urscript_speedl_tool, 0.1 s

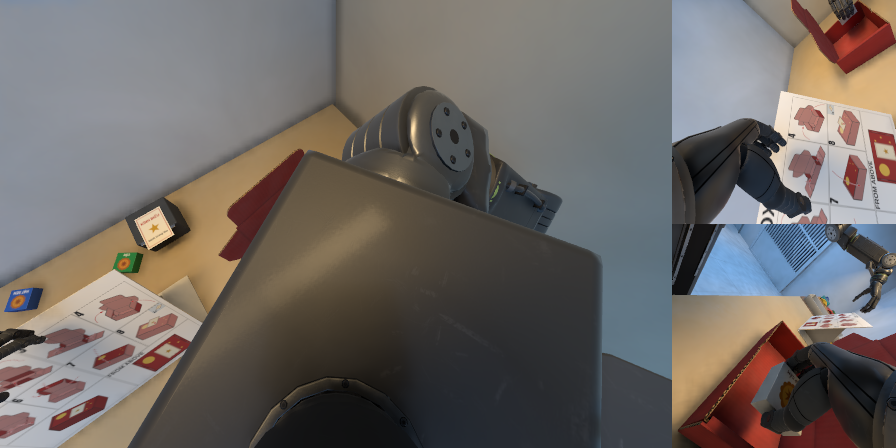R -13 601 239, -15 99 4, -67 -7 -74, 53, tips 13 8 105, 18 73 105, 4 73 105, -10 73 103, -23 69 92. L -504 425 -73, -24 97 4, -17 0 -99, 67, tips 13 1 104, 18 -79 105, 3 -79 105, -11 -80 102, -23 -79 90. Base. Head -66 68. Camera 1488, 0 93 37, 100 0 0

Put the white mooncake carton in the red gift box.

speedl(in_tool([0.020, -0.005, 0.151, 0.00, 0.00, 0.00]), a=5) # right
rq_move(135) # right
set_thumb([0.000, 0.000, 0.000]) # right
set_index([0.000, 0.000, 0.000]) # right
set_middle([0.000, 0.000, 0.000]) # right
set_ring([0.000, 0.000, 0.000]) # right
set_little([0.000, 0.000, 0.000]) # right
speedl(in_tool([0.000, 0.000, 0.000, 0.00, 0.00, 0.00]), a=5) # left
rq_move(40) # left
set_thumb([0.000, 0.000, 0.000]) # left
set_index([0.000, 0.000, 0.000]) # left
set_middle([0.000, 0.000, 0.000]) # left
set_ring([0.000, 0.000, 0.000]) # left
set_little([0.000, 0.000, 0.000]) # left
set_base([0.000, 0.000, 0.00])
set_head([0.00, 0.00])
